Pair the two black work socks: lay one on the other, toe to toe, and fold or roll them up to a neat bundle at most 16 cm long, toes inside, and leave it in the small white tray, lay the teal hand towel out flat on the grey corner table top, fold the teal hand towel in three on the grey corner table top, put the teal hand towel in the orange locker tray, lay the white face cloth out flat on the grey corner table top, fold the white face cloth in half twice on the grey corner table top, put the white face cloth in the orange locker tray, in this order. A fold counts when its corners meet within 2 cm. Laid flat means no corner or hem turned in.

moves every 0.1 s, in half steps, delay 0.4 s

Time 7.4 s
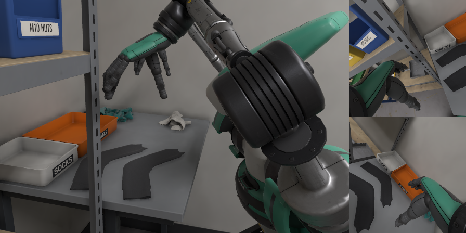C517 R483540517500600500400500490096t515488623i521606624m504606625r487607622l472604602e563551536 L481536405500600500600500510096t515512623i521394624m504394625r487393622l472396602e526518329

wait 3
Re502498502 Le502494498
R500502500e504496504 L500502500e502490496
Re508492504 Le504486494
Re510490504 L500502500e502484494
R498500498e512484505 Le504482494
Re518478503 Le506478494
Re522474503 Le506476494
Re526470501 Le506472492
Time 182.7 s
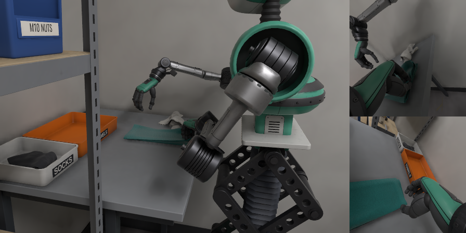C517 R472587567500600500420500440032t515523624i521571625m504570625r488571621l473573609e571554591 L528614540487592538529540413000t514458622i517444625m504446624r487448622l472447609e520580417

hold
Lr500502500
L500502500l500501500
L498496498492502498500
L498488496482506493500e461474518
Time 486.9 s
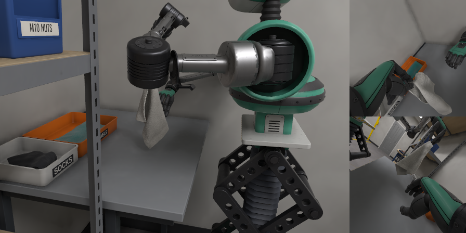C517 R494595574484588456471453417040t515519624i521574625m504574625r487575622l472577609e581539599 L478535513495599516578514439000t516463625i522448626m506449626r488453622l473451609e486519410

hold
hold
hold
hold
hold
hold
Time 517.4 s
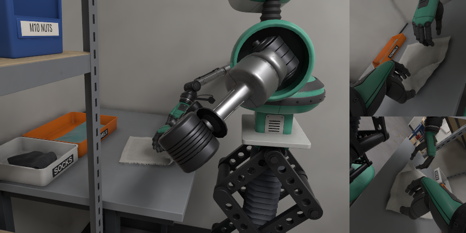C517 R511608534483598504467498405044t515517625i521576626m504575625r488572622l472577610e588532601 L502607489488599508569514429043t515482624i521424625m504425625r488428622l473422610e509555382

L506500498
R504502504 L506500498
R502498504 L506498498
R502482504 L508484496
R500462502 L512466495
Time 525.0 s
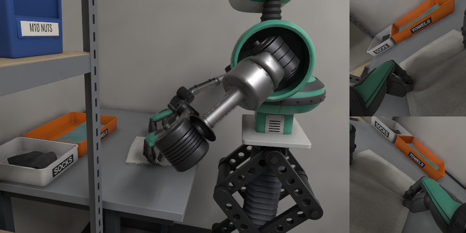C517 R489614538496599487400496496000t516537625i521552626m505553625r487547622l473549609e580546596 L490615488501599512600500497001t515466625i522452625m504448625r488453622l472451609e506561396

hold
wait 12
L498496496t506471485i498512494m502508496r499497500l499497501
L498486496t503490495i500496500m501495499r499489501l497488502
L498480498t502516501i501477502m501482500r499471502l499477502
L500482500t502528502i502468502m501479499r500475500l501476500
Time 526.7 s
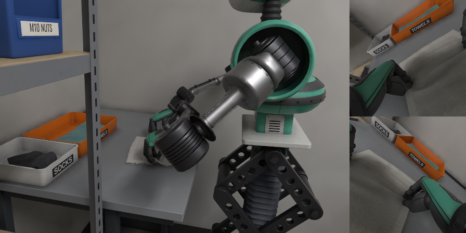C517 R489614538496599487400496496000t516537625i521552626m504553625r487547622l473549609e580546596 L490615488501599512600500497000t513459623i521456623m502447625r488453622l472451609e506561396

L502486500t502527502i499478501m501483500r501484499
L502488500t500513500i499488499m501492500r501494498l502492499
L502488500m500498500l501496499
L500490500
L500490500r500499500e494492502
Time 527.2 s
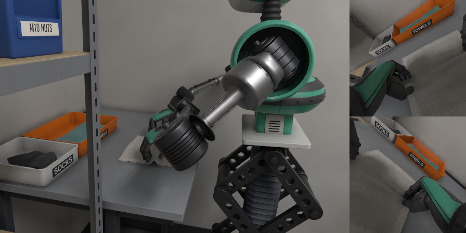C517 R489614538496599487400496496000t516537625i521552626m504553625r487547622l473549609e580546596 L490611488501599512600499497040t515481624i522426626m504424625r487425623l472425610e506561395

L502490500l500499500
L502490500
L502490500
hold
hold
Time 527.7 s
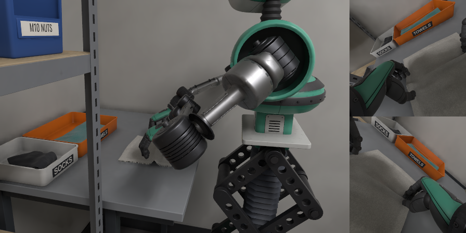C517 R489614538496599487400496496000t516537625i521552626m504553625r487547622l473549609e580546596 L490609488501599512600500497046t515484624i521423625m504422625r487422622l473421609e505560395

hold
L488510499500506500500
L478522501500514500500
L476530499500514500500
L484530501500512500500
L492528500
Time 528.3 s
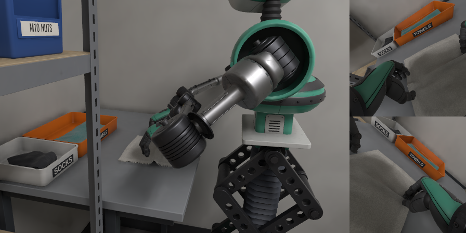C517 R489614538496599487400496496000t516537625i521552626m504553625r487547622l473549609e580546596 L491607488501599512600499497046t515484624i521423625m504422625r487422622l473420609e505559395

L496526500
L500516500
L500508500
hold
Lt500499501
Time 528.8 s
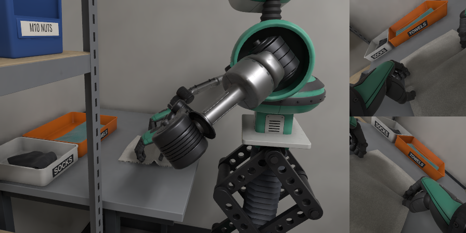C517 R489614538496599487400496496000t516537625i521552626m504553625r487547622l473549609e580546596 L487614488502599512599500487046t515484624i521423625m504423625r487422622l473420609e506559393

Lt500497500i500502500m500501501r500503500l500502500
Lt500495500i500504500m500504501r500505500l500504500
Li500504500r500505500l500504500
Lt500495500i500504500m500504500r500505500l500504500
Lt500496500i500504500m500504500r500505500l500504500
Lt500496500i500504500m500504500r500505500l500504500
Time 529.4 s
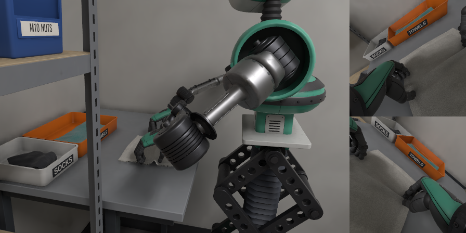C517 R489614538496599487400496496000t516537625i521552626m504553625r487547622l473549609e580546596 L486615488502599512599500487045t515484624i521424625m504423625r487424622l473421609e506559393

Lt500496500i500504500m500504500r500505500l500505500
Lt500495500i500504500m500504501r500505500l500505500
Lt500495500i500504500r500505500l500505500
Lt500495500i500504500m500504501r500505500l500505500
Lt500495500i500504500m500504500r500505500l500505500
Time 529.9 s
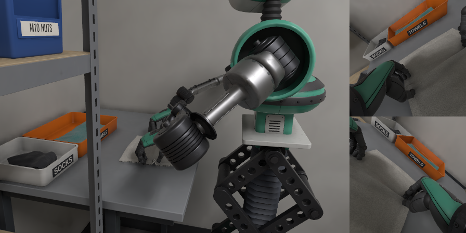C517 R489614538496599487400496496000t516537625i521552626m504553625r487547622l473549609e580546596 L486615488502599512599500487033t515479624i521431625m504430624r487433622l473429609e506559393

Lt500494500i500504500m500504500r500505500l500506500
Lt500494499i500504500m500504500r500505500l500506500
Lt500494499i500504500m500504500r500505500l500506500
Lt500494500i500505500m500504501r500505500l500506500
Li500505500m500504501r500505500l500506500
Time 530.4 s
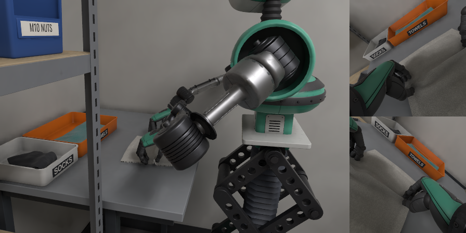C517 R489614538496599487400496496000t516537625i521552626m504553625r487547622l473549609e580546596 L486615488502599512599500487021t515473625i521437625m504437625r487441622l472437609e506559393

Lt500495500i500505500m500504501r500506500l500506500
Lt500493499i500505500m500505500r500506500l500506500
Lt500492499i500506500m500505500
Lt500497499i500506500m500505500
Li499501499m500506500
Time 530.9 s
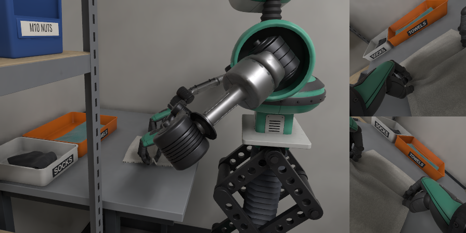C517 R489614538496599487400496496000t516537625i521552626m504553625r487547622l473549609e580546596 L486615488502599512599500487011t515469625i521443626m504443625r487449622l472447610e506559393

Lm500506499
Lt500495499i500501499
Lt501481495i499510497m500503498
Lt503468488i499518494m501506496
Lt505460480i498522490m501509494
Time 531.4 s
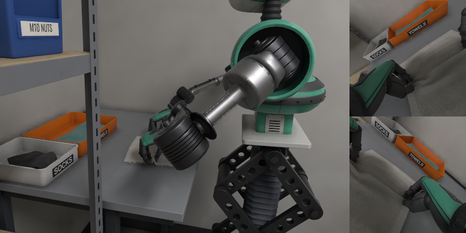C517 R489614538496599487400496496000t516537625i521552626m504553625r487547622l473549609e580546596 L486615488501599512599500487006t515469625i521446626m504449626r487453622l472451610e506559393

Lt504460480m501510494
hold
Li496521490m500511495
hold
Lt505461480i497523489
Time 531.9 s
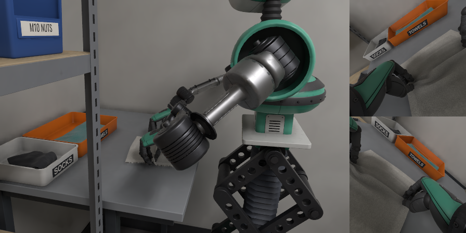C517 R489614538496599487400496496000t516537625i521552626m504553625r487547622l473549609e580546596 L486615488502599512599500487001t517465625i524450626m504449625r487453622l472451610e506559393

Lt505460480m503511495
hold
Li497523488
Lt505459479
hold
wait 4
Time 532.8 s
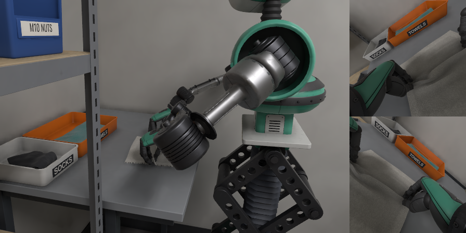C517 R489614538496599487400496496000t516537625i521552626m504553625r487547622l473549609e580546596 L486614488502599513599500487000t515465625i521449626m502451625r487453622l472451610e506559393

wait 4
R498480502 L500482498
R496454502 L496456498e486482499
R490436504 L490434504e480476501
R488434507 L484430507500500502500e480476505
R477430517500506506500 L467426517502504508500e477476511
R465428524501514514500 L449424526503508514500e475472515
R454432534501520518500 L430428535503512518500e475472519
R446432538501520520500 L422434540503512522500e475472521
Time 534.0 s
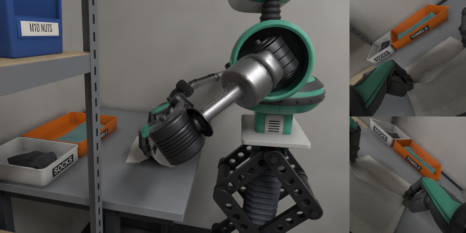C517 R488605539497599487400496496000t516538625i521552626m504553625r487547622l473549609e580543597 L485605488502599512599500488000t515464625i521449626m502451625r487453622l472451610e504556393

R442438539501522520500 L416438540505512524500e477474521
R440444537501520520500 L416442538505512522500e479476519
R430458535503516520500 L410456536505510522500e485482519
R420474532503510520500 L407476530505506522500e489488522
R415496526503504520500 L409498526507502522500e493498520
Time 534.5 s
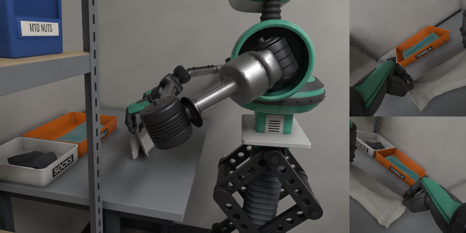C517 R475586547480598490402482511000t516538624i521552626m504553625r487547622l473549609e578539599 L467586497486598515596517479000t515464625i521448626m502450626r487453622l472451610e497548398

R425514519505502520500 L421516518507500520500
R474528505 L472528505
R528534493502500506500 L526534491502500506500
R565532487 L565532483
R575526481500500502500 L577526484e517518479
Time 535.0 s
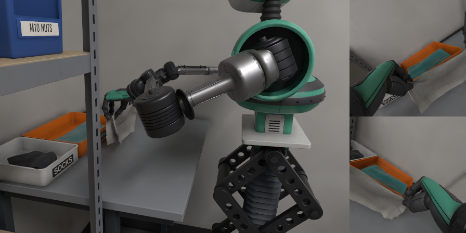C517 R455581555464593495408465518000t515538624i521552626m504554625r487547622l473549609e570545595 L444581505470593521590535475000t516463625i522447626m501450626r487453622l472451610e494546403

R577526482 L577528484e517516481
R575532483 L575532483e519520483
R575536483500500500500 L575536483e521524485
R577540482 L577540482e521526487
R575544481500500498500 L575546483e523526489
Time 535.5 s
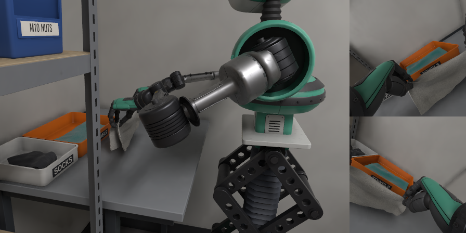C517 R466588552461592495409462518000t515538624i521552626m504554625r487547622l473549609e577545596 L455587503467592522589538475000t516463625i522447626m501450626r487453622l472451610e497550400

R569550483500500496500 L569550485498500496500e522526493
R561556487498500494500 L559554487498500494500e522524495
R553560488498500492500 L553558486496500492500e520524497
R547552488498500492500 L547554488496500492500e518522497
R545542488498500492500 L545544490498500492500e516518499
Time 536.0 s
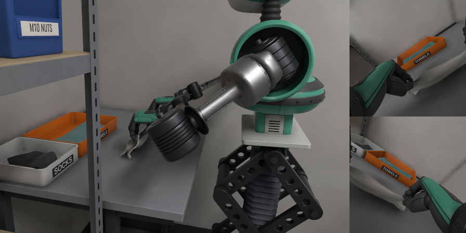C517 R485597548461592495409463518000t515538624i521552626m504554625r487547622l473549609e589540598 L474598498468592522590537476000t516463625i522447626m501450626r487453622l472451610e502556396

R545526490 L545528490
R545514490 L545514490
R545508490 L545508490
R542506492 L543506490
R526504493 L526504493
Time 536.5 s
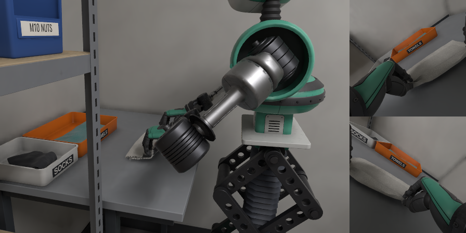C517 R498610545467594494407468519000t515538624i521552626m504554625r487547622l473549609e593540598 L487610495474594520592531475000t516463625i522447626m501450626r487453622l472451610e507561395

R510502498 L510502498
L500500500
R500500500
Rt505537480 Lt504463481i497525488r500499500
R502500500t503526488i498487494m500496497r500506501l498505501 Lt503474488i498515493m503505496r500493501l499495500
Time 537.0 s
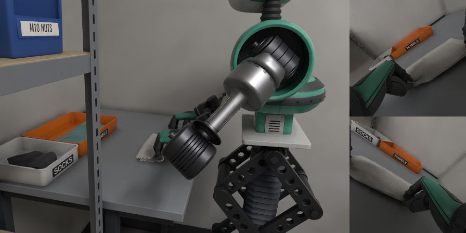C517 R507612543467594494407469519000t515538624i521552626m504554625r487547622l473549609e596536599 L496612493474594520592531475000t516463625i522447626m501450626r487453622l472451610e511565394

R502500500t500503497i499506499m500508499r499516501l497516501 L502500500t500498498i499496499m502490499r499485501l498485501
R504500500t500486500i500516500m500515500r499523500l499522500 L504500498t499515500i500487499m500480500r499478500l499479500
Rt500482500i501517500m500515500r501517499l501515499 Lt499518501i500483500m501484500r501484500l501482499
R504500498t500483501i501514499m500511500r501510499l501508499 L504500498t500517500i500482498m502484499r501492499l502489499
Rt500494500i500505499m500504500l501504499 Lt500506500i500492500m501494500r501495499l501494499
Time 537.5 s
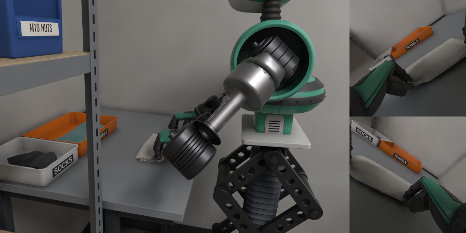C517 R507612543467594494407469519001t515538624i520553626m504555625r487550622l472553610e596536599 L496612493474595520592531475000t516463624i521446626m503448626r487449622l472448610e511565394

R504500498i500501500 L504500500i500499500m500498500
Lt500499500l500499500
R504500500 L504500500
R502496500500500498500 L504496498t500499500
R502480502498500490500 L504480496498500492500e490488500
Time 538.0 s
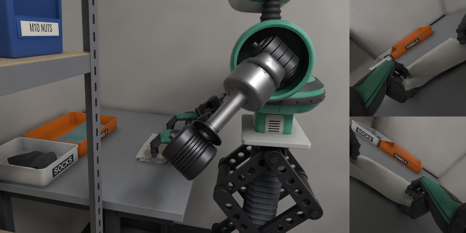C517 R508612542467594494407469519035t515522624i521572625m504572625r487572622l472573609e596536599 L497612493474595520592531475038t515480624i521426626m504427625r488428621l472425609e511565394

R496462508497498482500 L500462492495502486500
R475456515495496474500 L492456492493512484500
R453458522495492470500 L486464491489522485500
R437462525495490468500 L478472491489530487500
R431468527495488468500 L474476491489534487500
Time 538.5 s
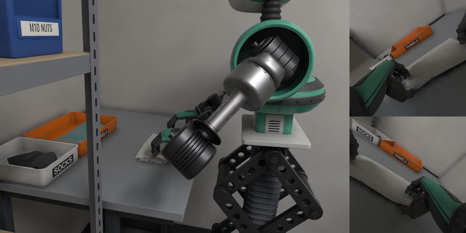C517 R509610543471596493406473519035t515522624i521571625m504572625r487572622l472574609e596534599 L498610492477595519593527475036t515479624i521428626m504427625r488427621l472425609e511564393

R437474525495484472500 L474480491490536490500
R447478524497476478500 L478482493492534492500
R461486522501470488500 L480486493494532496500e491456474
R471490521504464496500 L482488495496530498500
R477492521504460500500 L482492495496530500500
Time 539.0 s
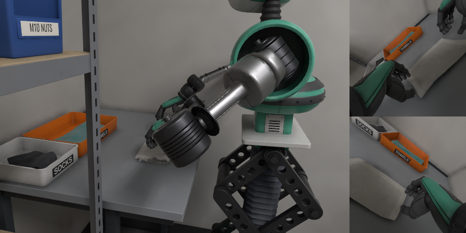C517 R497601549498599489401499512035t515522624i521571625m504572625r487572622l472574609e590532600 L494602489492599513587513452036t515479624i521428626m504427625r488427621l472425609e506554387

R477492521504460500500 L484492495496530500500
R477494521504462502500 L484492493496530500500
R481496521504462502500 L482494493498530500500
R487496523502460504500 L482496495498530500500
R493496520500460506500 L482496495498530500500
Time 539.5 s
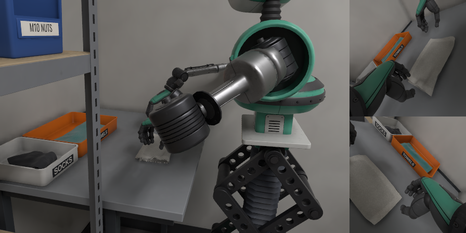C517 R488597554508599492402507482035t515522624i521571625m504572625r487572622l472574609e584536600 L490599488498600509571508430036t515479624i521428626m504427625r488427621l472425609e504544381

R499500518498462510500 L482496493498530500500
R505502516495464512500 L482498491500530502500e496470492
R509504516493464514500 L482498493502532502500
R509502516491464514500 L482498493502532502500
R511504519491464514500 L482500493500530502500
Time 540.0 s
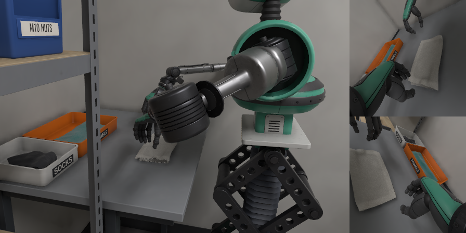C517 R484596560507600496413504450035t515522624i521571625m504572625r487572622l472574609e580538599 L485598486500600507549507413036t515479624i521428626m504427625r488427621l472425609e504538378

R511504519493464516500 L482502491500530502500
R511504517493466516500 L482502493500530502500
R511502515493468514500 L482500493500528502500
R508500508496478508500e496502500 L490500496500520500500
R502500504498490504500
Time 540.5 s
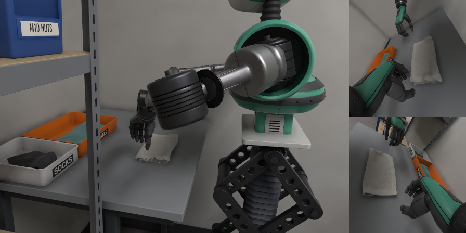C517 R486597564497599490433490426035t515522624i521571625m504572625r487572622l472574609e582537599 L481598485499600508524508403036t515479624i521428626m504427625r488427621l472425609e503531376

R500500502
L500498500
L504500502500500502500
L527512517498508510500
L555526533495518520500
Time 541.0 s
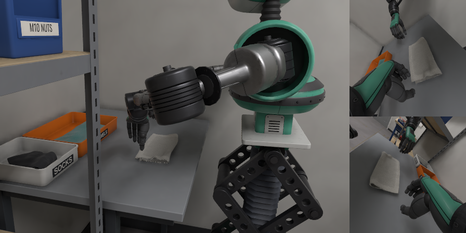C517 R487597566490598485449482416035t515522624i521571625m504572625r487572622l472574609e582538599 L478598483500600508508508401036t515479624i521428626m504427625r488427621l472425609e501530377

L568532541493522524500
L568532541493522524500
L556530535495518520500
L545530526497512514500
L529528519498506506500
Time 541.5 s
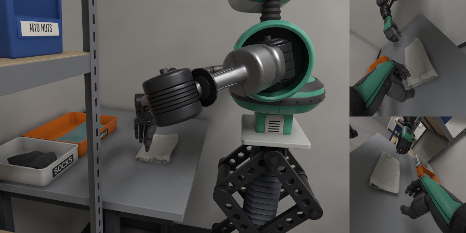C517 R487597566491598485449482416035t515522624i521571625m504572625r487572622l472574609e583538599 L484602488492599507500507400036t515479624i521428626m504427625r488427621l472425609e500531379

L519528513e495516518
L516522507e497510512
L516516503
L516508501
L518502497
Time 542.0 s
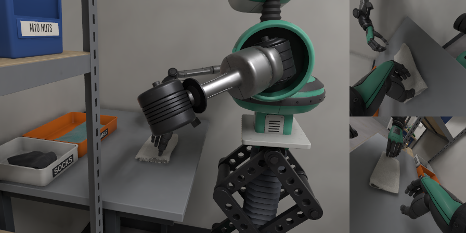C517 R488597566491598485449482416035t515522624i521571625m504572625r487572622l472574609e583538599 L496610495481598504488502401036t515479624i521428626m504427625r488427621l472425609e497539388

L518498495
L518498495
L516494495
L514488495
L506472492
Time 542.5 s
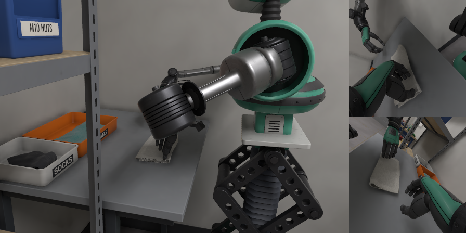C517 R488597566491598485449482416035t515522624i521571625m504572625r487572622l472574609e583538599 L500612495481598504488502401036t515479624i521428626m504427625r488427621l472425609e498541388

L490458490
L455454480502492490500
L421460468505482476500
L400464459509476470500
L400468461509478472500
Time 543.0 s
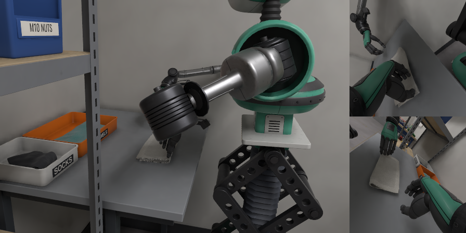C517 R488597566491598485449482416035t515522624i521571625m504572625r487572622l472574609e583538599 L503608493481598505488502401036t515479624i521428626m504427625r488427621l472425609e499541386

L435480475507486482500
L474492491
hold
hold
hold
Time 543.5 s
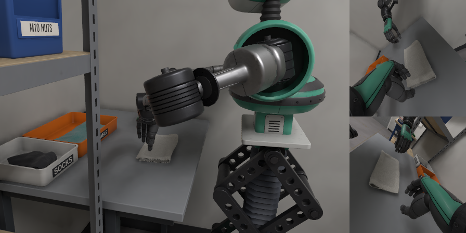C517 R487597566491598485449482416035t515522624i521571625m504572625r487572622l472574609e583538599 L482599485499600509504509400036t515479624i521428626m504427625r488427621l472425609e501530378

hold
hold
L502500498
hold
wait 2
L529516517496510510500
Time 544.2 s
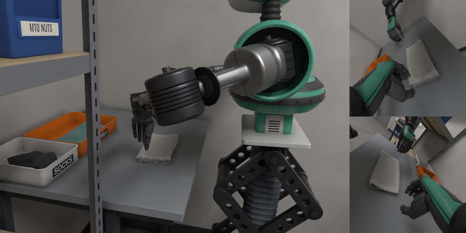C517 R487597566491598485449482416035t515522624i521571625m504572625r487572622l472574609e583538599 L482599485499600509505509401036t515479624i521428626m504427625r488427621l472425609e501530378

L559530533493518522500
R500500500 L576540544491524530500e480524539
L568540541493522530500e482530541
L551534532495514520500
L529532519
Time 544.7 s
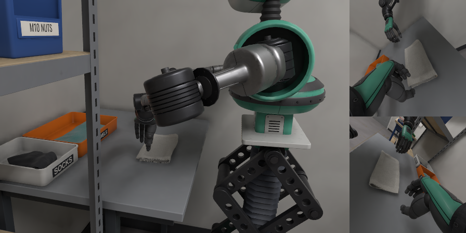C517 R487597566491598485449482416035t515522624i521571625m504572625r487572622l472574609e583538599 L485601487496600507500507400036t515479624i521428626m504427625r488427621l472425609e501531378

L517526513
L516524509
L518514503
L518506497
L520500493
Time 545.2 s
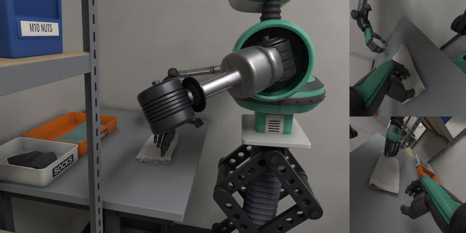C517 R487597566491598485449482416035t515522624i521571625m504572625r487572622l472574609e582538599 L498610495480598504487502401036t515479624i521428626m504427625r488427621l472425609e497538387

L520500493
L520500495
L518498495
L516488495
L510476492
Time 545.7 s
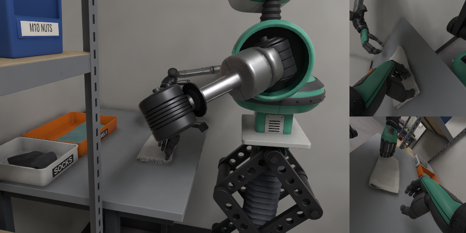C517 R487597566491598485449482416035t515522624i521571625m504572625r487572622l472574609e582538599 L503612494480598504487502401036t515479624i521428626m504427625r488427621l472425609e499542387

L494462490502498496500
L473454487502494492500
L439458477503488486500
L411466470505484478500
L393470465507480474500
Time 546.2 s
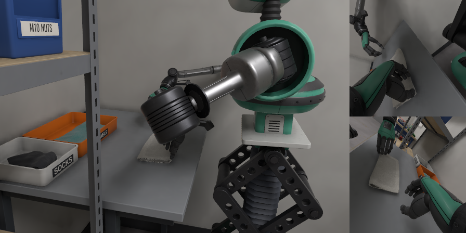C517 R487597566491598485449482416035t515522624i521571625m504572625r487572622l472574609e582538599 L506609493480598505487502401036t515479624i521428626m504427625r488427621l472425609e500542386

L397472467507480474500
L435480479505488484500e500476492
L476492493
hold
hold
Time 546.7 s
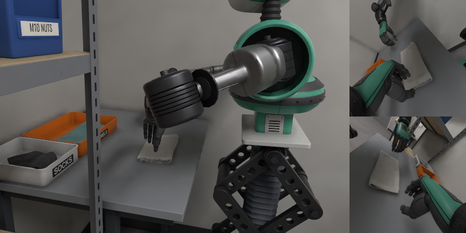C517 R487597566491598485449482416035t515522624i521571625m504572625r487572622l472574609e582538599 L485600486497600508503508400036t515479624i521428626m504427625r488427621l472425609e501531378

hold
hold
L525516521498508510500
L552530542493516522500
L570538555493522528500
L568538553493520528500
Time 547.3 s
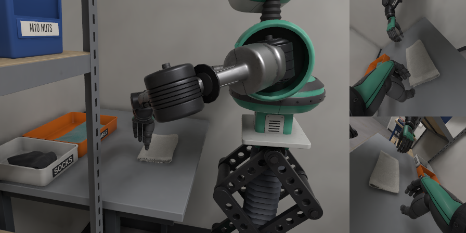C517 R488597566491598485449482416035t515522624i521571625m504572625r487572622l472574609e582538599 L482599485499600508505508400036t515479624i521428626m504427625r488427621l472425609e501529378

L552536540495514518500
L533532528498508510500
L519530515
L516528511
L516518503
